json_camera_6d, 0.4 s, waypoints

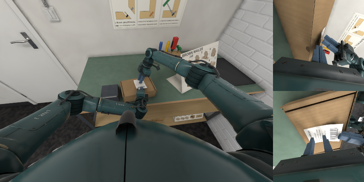R 26 -80 681, -31 69 66, 27 73 -63, 28. L 35 -12 638, 9 -57 82, -7 -82 -56, 0. Base. Head -4 51. Camera 585, 0 -62 -78
{"right": {"position": [0.026, -0.080, 0.681], "rotation": [0.909, 0.016, 0.416, 0.275, 0.726, -0.630], "gripper": 0.028}, "left": {"position": [0.035, -0.012, 0.638], "rotation": [-0.994, 0.007, 0.108, -0.067, -0.825, -0.561], "gripper": 0.000}, "base": [0.000, 0.000, 0.000], "head": [-0.078, 0.899]}

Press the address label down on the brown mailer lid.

{"right": {"position": [0.024, -0.068, 0.694], "rotation": [0.910, 0.017, 0.414, 0.254, 0.766, -0.591], "gripper": 0.028}, "left": {"position": [0.035, -0.012, 0.638], "rotation": [-0.994, 0.009, 0.108, -0.068, -0.826, -0.560], "gripper": 0.000}, "base": [0.000, 0.000, -0.001], "head": [-0.078, 0.898]}
